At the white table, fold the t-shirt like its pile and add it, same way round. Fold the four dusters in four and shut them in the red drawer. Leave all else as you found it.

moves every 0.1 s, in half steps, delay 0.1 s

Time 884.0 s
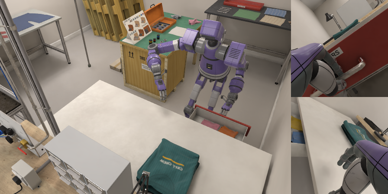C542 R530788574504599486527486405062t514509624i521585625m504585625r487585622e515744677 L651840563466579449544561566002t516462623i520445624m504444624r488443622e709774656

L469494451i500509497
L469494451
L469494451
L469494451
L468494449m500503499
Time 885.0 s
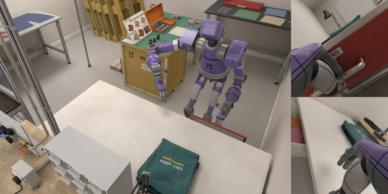C542 R530788574504599486527486405062t514509624i521585625m504585625r487585622e515744677 L635840538466579449544561566002t516462623i520445624m504444624r488443622e702789636

L469494451t501476489
L470494453
L473494458
L479494466
L485494476
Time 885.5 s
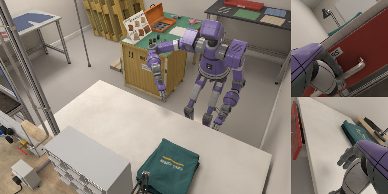C542 R530788574504599487527486405062t514509624i521585625m504585625r487585622e515744677 L627840526466579449544561566002t515462623i520445624m504444624r488443622e697795624

L491494482
L492494484
L492494486
L493494488
L494494489
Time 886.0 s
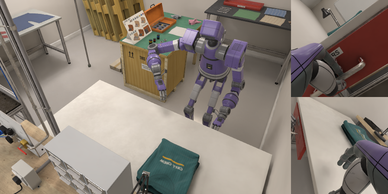C542 R530788574504599487527486405062t514509624i521585625m504585625r487585622e515744677 L624840522466579449544561566002t515462623i520445624m504444624r488443622e694796619

L495494491
L495494491
L495494491
hold
hold
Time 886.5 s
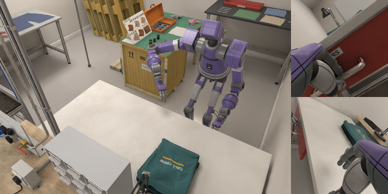C542 R530788574504599487527486405062t514509624i521585625m504585625r487585622e515744677 L623840520466579449544561566002t515462623i520445624m504444624r488443622e693797617

hold
Lt501481492i500506497m500501499r500503499
Lt500485494i500504498
Lt500492497i500502499m500501500r500501499
Lt500499500i500501500m500501500r501500500
Lt500501500i500499500m500499500r500498500
L501498502t500500499i500498500m500498500r500497500
Lt500499499i500497500m500496500r500497500
Lt500500499i500496500m500496500r500497500
